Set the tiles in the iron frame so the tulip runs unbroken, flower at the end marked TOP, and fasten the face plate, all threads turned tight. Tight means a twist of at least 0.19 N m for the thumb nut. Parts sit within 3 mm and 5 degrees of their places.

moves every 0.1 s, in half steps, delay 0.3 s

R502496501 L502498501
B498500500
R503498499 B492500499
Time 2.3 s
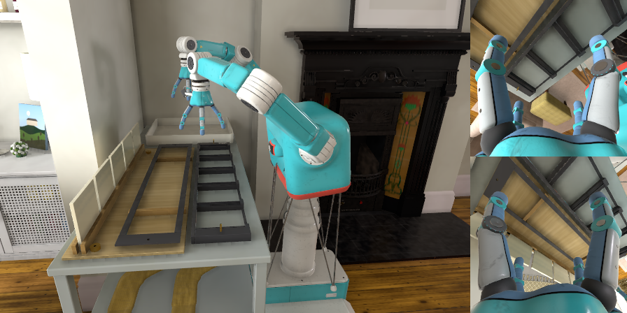C521 R448557592500600501509500400126t500427623i572500623m500572623r428500623e506519633 L471570507500600500491500600126t500573623i573500623m500427623r427500623e516530452

B485500498
L506494501 B478500497
B470500496
B463500495
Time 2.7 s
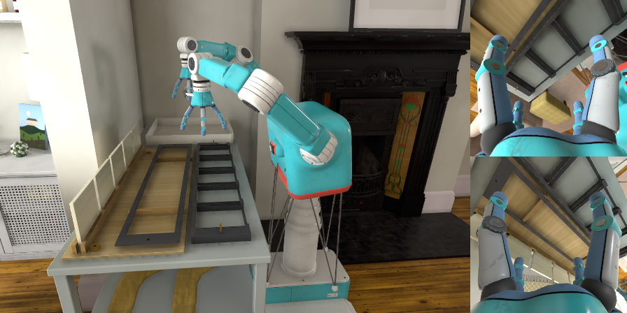C521 R450558593501600501509501400126t500427623i572500623m500572623r428500623e507519633 L473570507501600500491500600126t500573623i573500623m500427623r427500623e518530452

B456500494
B450500493
B445500493
B440500492
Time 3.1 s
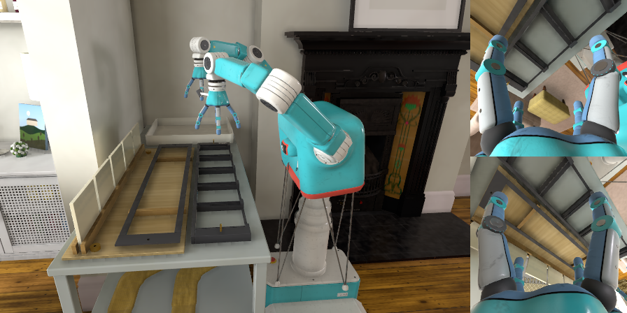C521 R465557595501600500508500400126t500427623i572500623m500572623r428500623e521519634 L487570509500600500492500600126t500573623i573500623m500427623r427500623e529530453

B436500492
B433500492
B431500490
B429500489
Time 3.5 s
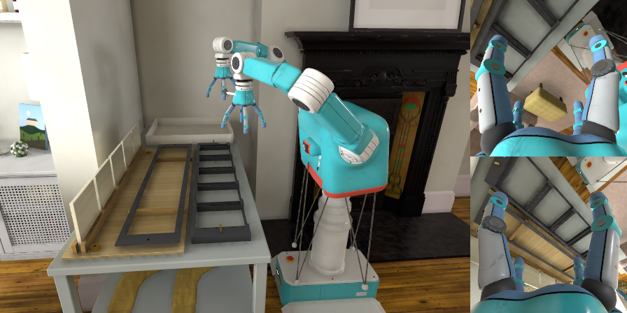C521 R490557598501600500506500400126t500427623i572500623m500572623r428500623e546519637 L511570513500600500493500600126t500573623i573500623m500427623r427500623e552530456

B428500489
B428500489
B430500488
B432500487
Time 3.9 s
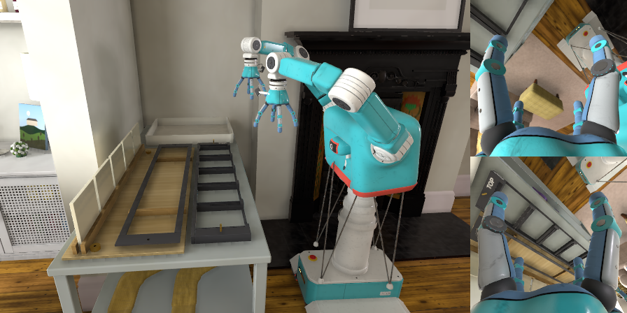C521 R521557602501600500505500400126t500427623i572500623m500572623r428500623e577519640 L541570516500600500495500600126t500573623i573500623m500427623r427500623e580530459

B434500487
B438500487
B443500487
B448500487
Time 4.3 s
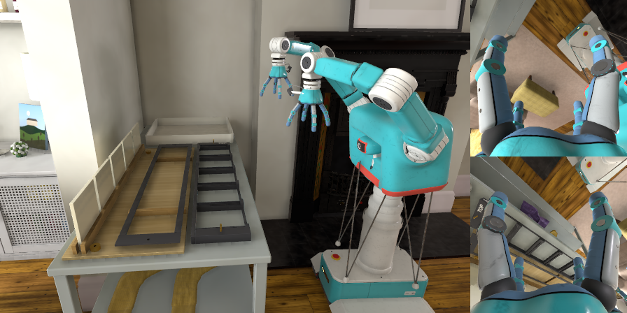C521 R552557605500600500503500400126t500427623i572500623m500572623r428500623e609519642 L570570519500600500497500600126t500573623i573500623m500427623r427500623e609530461

B453500487
B459500488
B466500488
B474500489
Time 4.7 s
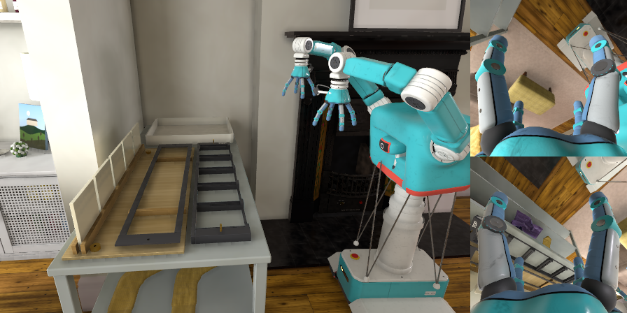C521 R577557608500600500501500400126t500427623i572500623m500572623r428500623e635519644 L594570521500600500498500600126t500573623i573500623m500427623r427500623e633530462

B481500489
B488500491
hold
hold
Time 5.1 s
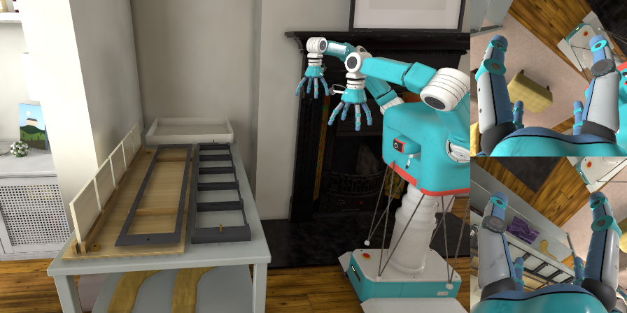C521 R591557609500600500500500400126t500427623i572500623m500572623r428500623e651519644 L607570522500600500499500600126t500573623i573500623m500427623r427500623e647530463

hold
hold
hold
hold
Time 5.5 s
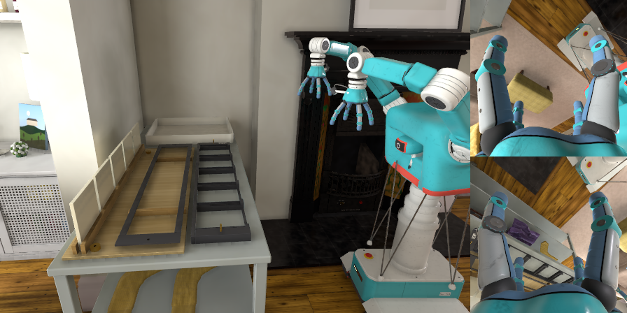C521 R594557611501600500499500400126t500427623i572500623m500572623r428500623e656519645 L608570524500600500501500600126t500573623i573500623m500427623r427500623e648530464

hold
hold
B500500500
B497500507
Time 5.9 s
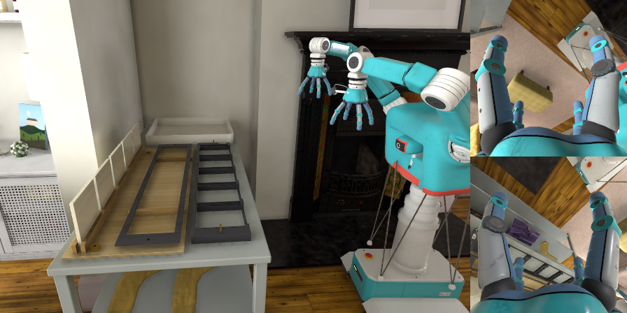C521 R594557611501600500499500400126t500427623i572500623m500572623r428500623e656519645 L608570524500600500501500600126t500573623i573500623m500427623r427500623e648530464

B491500522
R505496498 L505496498 B485500539
R506494496 B482501545
L503498499 B483503544
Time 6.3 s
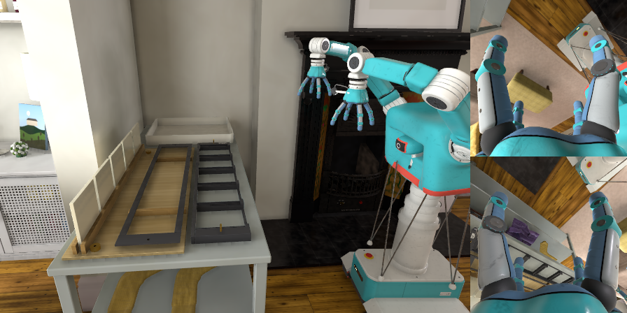C521 R594558609501600500500500400126t500427623i572500623m500572623r428500623e656519645 L610570522501600500499500600126t500573623i573500623m500427623r427500623e649530464

B488505536
L498498499 B495506523
B505507513
R501498503 L498498504 B516508509
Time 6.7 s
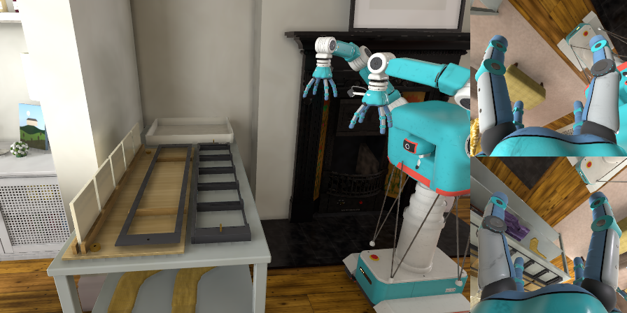C521 R597557596500600500512500401126t500427623i572500623m500572623r428500623e653519639 L623570511500600500488500599126t500573623i573500623m500427623r427500623e667530458

B526508504
B536508496
B546508497
L503496499 B554508501
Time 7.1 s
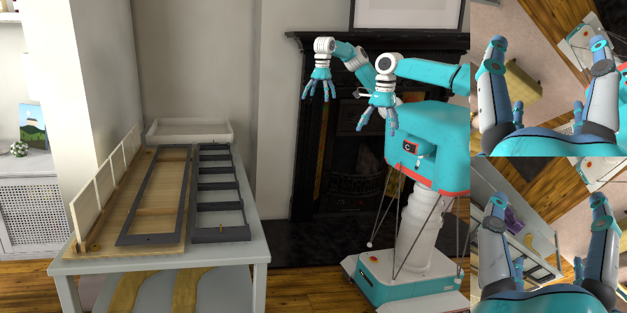C521 R591557585500600501520501402126t500427623i572500623m500572623r428500623e645519633 L623569503500600500480500598126t500573623i573500623m500427623r427500623e674530454

B560508504
L500498500 B565508505
B567508505
B566508505
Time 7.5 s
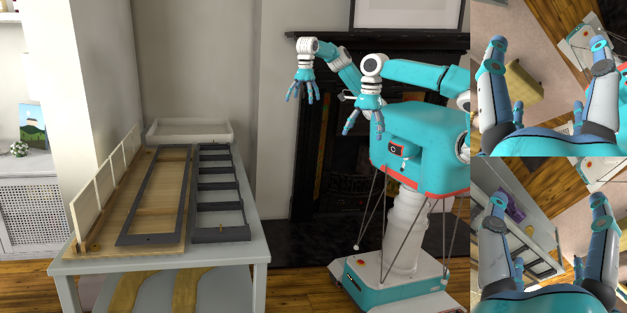C521 R569557573500600501525500403126t500427623i572500623m500572623r428500623e623519624 L606570493500600500474500597126t500573623i573500623m500427623r427500623e661530447

B564508504
B561508502
B555508499
B547508496
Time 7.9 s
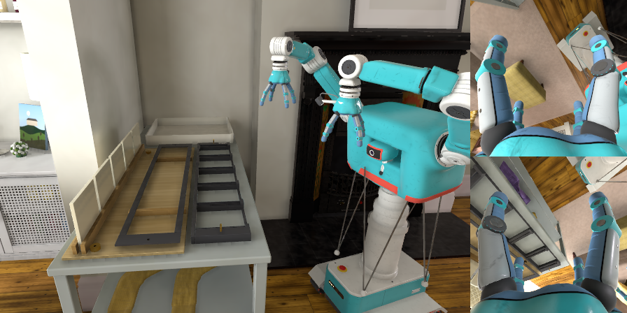C521 R540557554500600501533500406126t500427623i572500623m500572623r428500623e590519610 L584570478500600500466500594126t500573623i573500623m500427623r427500623e643530437

B537508492
B527509487
B517509482
hold
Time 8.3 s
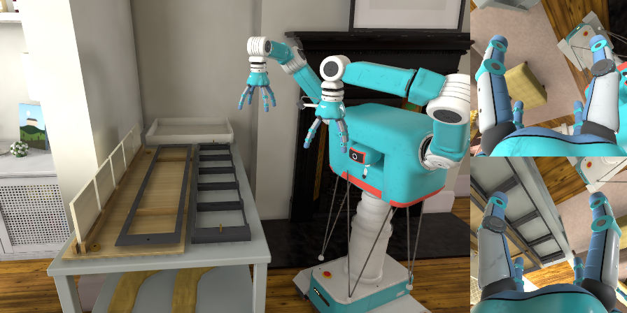C521 R519557539500600501539500408126t500427623i572500623m500572623r428500623e564519597 L568570465500600500460500592126t500573623i573500623m500427623r427500623e629530427

hold
hold
hold
hold
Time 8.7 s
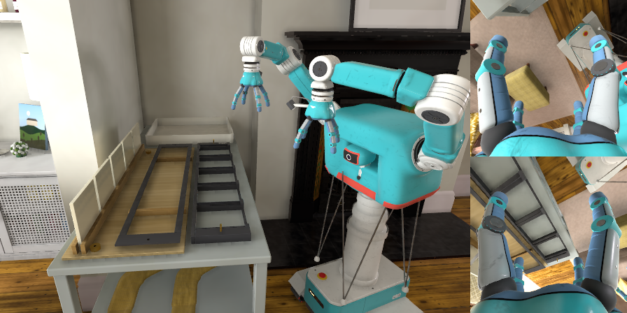C521 R515557540500600501537500407126t500427623i572500623m500572623r428500623e559519595 L561570465500600500463500593126t500573623i573500623m500427623r427500623e621530425

hold
hold
hold
hold
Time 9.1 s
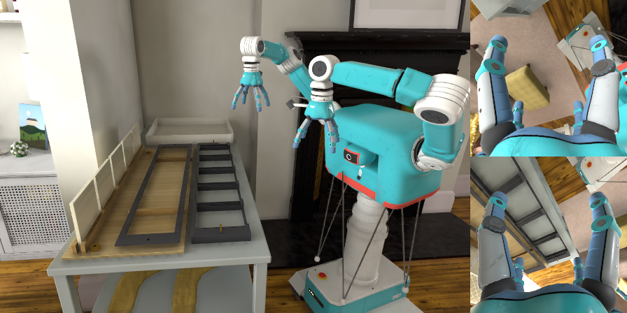C521 R515557540500600501537500407126t500427623i572500623m500572623r428500623e559519595 L561570465500600500463500593126t500573623i573500623m500427623r427500623e620530425

B501500502
B506500510
B514500524
R498500495 B522501535
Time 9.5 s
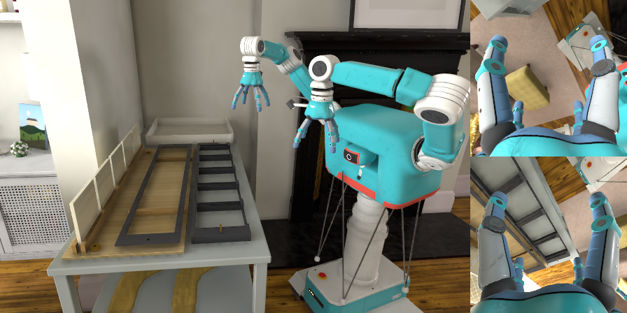C521 R515557540500600501537500407126t500427623i572500623m500572623r428500623e559519595 L561570465500600500463500593126t500573623i573500623m500427623r427500623e620530425

L498500495 B528502541
B534504549
R497498501 B543508568
R482514470 L483512473 B546507571
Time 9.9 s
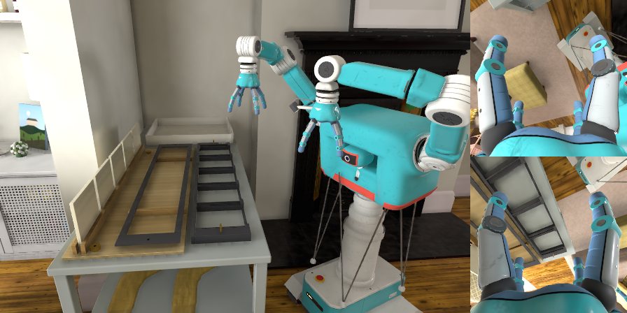C521 R510557527500600501544501410126t500427623i572500623m500572623r428500623e550519587 L562570456500600501455500589126t500573623i573500623m500427623r427500623e624530421

R486508483 B544502561
B543502578
L503494499 B547507593
B541504576
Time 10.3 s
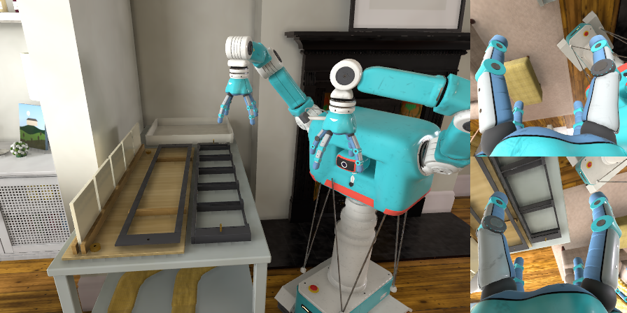C521 R500558493500600502559501419126t500427623i572500623m500572623r428500623e530520559 L563571432500600501441499580126t500573623i573500623m500427623r427500623e630531410

B542508563
B536512531
L511506494 B529515520
B522516515
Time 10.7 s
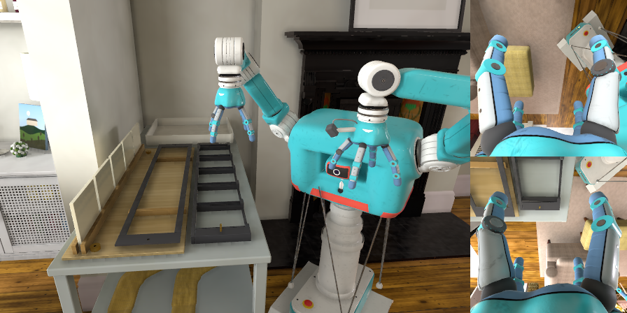C521 R497558448501600501579500439126t500427623i572500623m500572623r428500623e510520520 L576569408501600500420501560126t500573623i573500623m500427623r427500623e648531403

R504500502 L504502500 B516518504
R505498504 L505500502 B509519490
R501498503
hold
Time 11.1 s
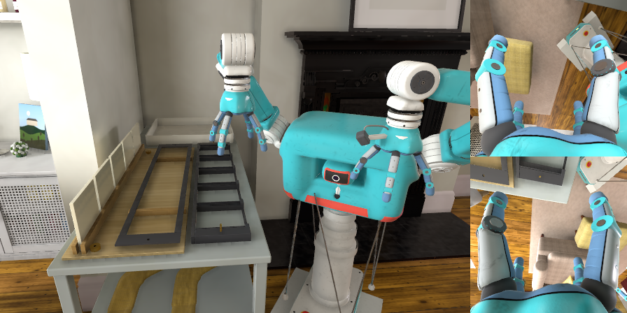C521 R500557425500600501586500450126t500427623i572500623m500572623r428500623e504519495 L583569394500600500413500550126t500573623i573500623m500427623r427500623e657531399

hold
hold
hold
hold
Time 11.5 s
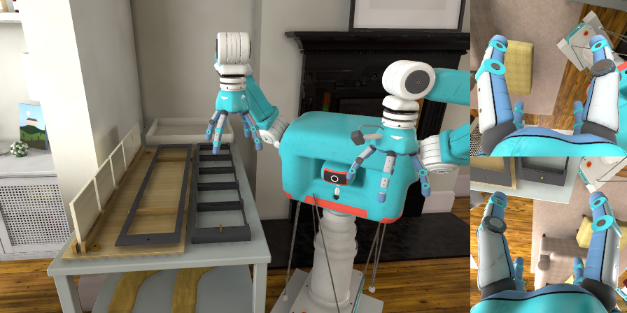C521 R498557427500600500585500447126t500427623i572500623m500572623r428500623e502518495 L580569394500600500415500552126t500573623i573500623m500427623r427500623e655531396

hold
R500502500t500501500i499500500m500499500r501500500 Lt500499500i499500500m500501500r501500500 B500500500
R483508514499494502500t500509500i491500500m500491500r509500500 Lt500491500i491500500m500509500r509500500
R462512531500486504500t500512500i488500500m500488500r512500500 Lt500488500i488500500m500512500r512500500
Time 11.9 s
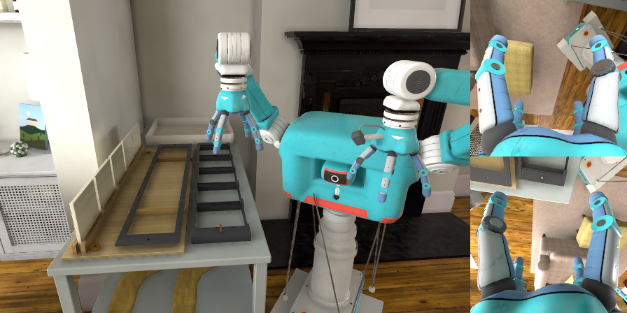C521 R498557427500600500585500447126t500427623i572500623m500572623r428500623e502518495 L580569394500600500415500552126t500573623i573500623m500427623r427500623e655531396

R437518553500476504500t500511500i489500500m500489500r511500500 Lt500489500i489500500m500511500r511500500
R419524569499470506500t500508499i490500499m500490499r510500499 Lt500492500i489500500m500511500r511500500
R410528576501466507500t500506500i489500500m500489500r511500500 L503504499t500494500i489500500m500511500r511500500
R406528579503466508500t500505500i489500500m500489500r511500500 Lt500495500i489500500m500511500r511500500
